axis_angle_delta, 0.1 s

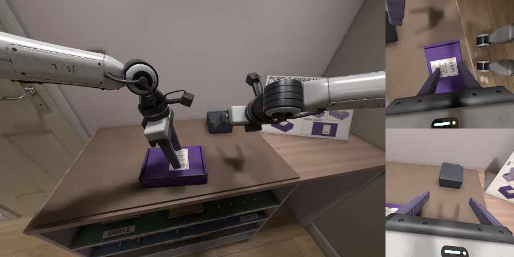R 577 -145 149, 69 7 -72, 11 -99 0, 128. L 446 63 114, 7 -21 -98, -100 -8 -6, 62. Base. Camera 157 2 435, 81 2 -59, 3 -100 0

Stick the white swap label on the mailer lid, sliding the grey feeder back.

right position: 0.0 0.0 0.0
left position: -0.9 1.9 1.1; gripper: 6.8
base: 0.0 0.0 0.0
